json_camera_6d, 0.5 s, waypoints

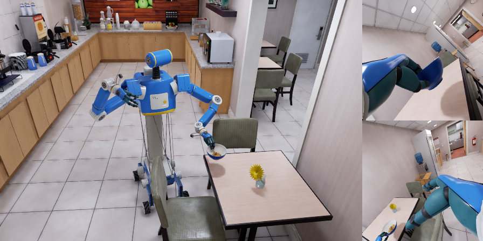R -281 -127 1574, 88 37 31, 11 48 -87, 96, tips 15 -12 123, 21 106 124, 4 106 125. L 230 208 1889, 33 92 -21, -34 32 89, 0, tips 15 -38 124, 21 -53 125, 4 -54 125. Base. Camera 2000, 1 -87 -49
{"right": {"position": [-0.281, -0.127, 1.574], "rotation": [0.470, -0.798, -0.376, 0.111, 0.476, -0.872], "gripper": 0.096, "thumb": [0.015, -0.012, 0.123], "index": [0.021, 0.106, 0.124], "middle": [0.004, 0.106, 0.125]}, "left": {"position": [0.230, 0.208, 1.889], "rotation": [-0.883, 0.220, -0.415, -0.338, 0.316, 0.886], "gripper": 0.000, "thumb": [0.015, -0.038, 0.124], "index": [0.021, -0.053, 0.125], "middle": [0.004, -0.054, 0.125]}, "base": [0.000, 0.000, 0.000]}

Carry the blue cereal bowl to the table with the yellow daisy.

{"right": {"position": [-0.281, -0.127, 1.575], "rotation": [0.471, -0.798, -0.376, 0.111, 0.476, -0.872], "gripper": 0.096, "thumb": [0.015, -0.012, 0.123], "index": [0.021, 0.106, 0.124], "middle": [0.004, 0.106, 0.125]}, "left": {"position": [0.311, 0.266, 1.926], "rotation": [-0.835, 0.259, -0.486, -0.390, 0.345, 0.854], "gripper": 0.000, "thumb": [0.017, -0.056, 0.117], "index": [0.020, -0.045, 0.122], "middle": [0.005, -0.046, 0.121]}, "base": [0.000, 0.000, 0.000]}
